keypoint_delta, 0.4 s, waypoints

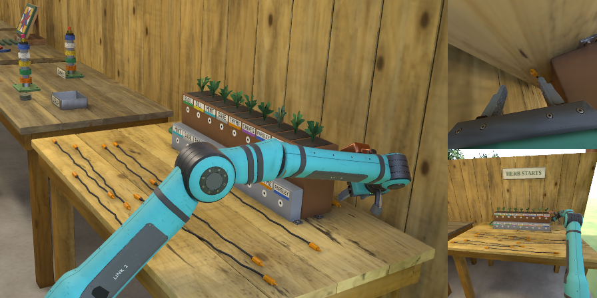R 426 682 1596, -26 65 71, -95 -4 -31, 65. Base. Camera 1547, 2 32 95, 100 -5 0

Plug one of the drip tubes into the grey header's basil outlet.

R484524524488499501491495494 B500500500
